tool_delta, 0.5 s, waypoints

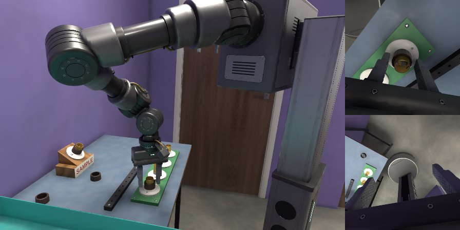R 188 -31 1231, 0 100 0, 84 0 53, 110. L -59 406 648, 0 100 0, -93 0 -36, 49. Camera 453, 1 26 97, 100 -4 0

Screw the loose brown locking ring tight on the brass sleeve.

R500500500 L500500500499500366500
